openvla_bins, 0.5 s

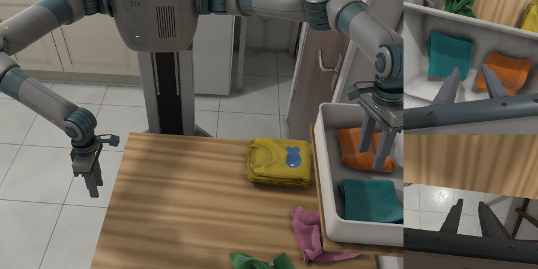R -326 166 1275, 0 75 66, -9 66 -75, 36. L 408 51 996, 5 77 63, -27 -60 75, 51. Base. Camera 1184, -1 -68 -74

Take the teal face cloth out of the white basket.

128 128 128 128 128 128 72 126 155 139 125 175 163 101 128 128 128
